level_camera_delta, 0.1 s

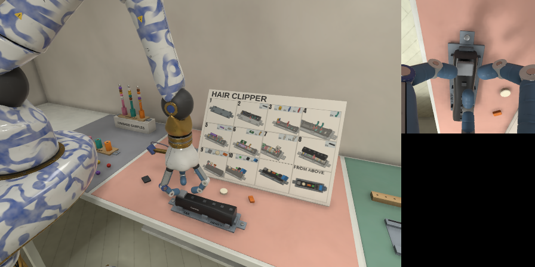R -54 410 484, 1 100 0, 78 -1 63, 34, tips 0 -24 132, 20 11 132, -25 14 133. Base. Camera 467, -1 44 90, 100 2 0

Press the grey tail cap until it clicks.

R536490514500496500505t500498500i503502500m500499500 B500500500
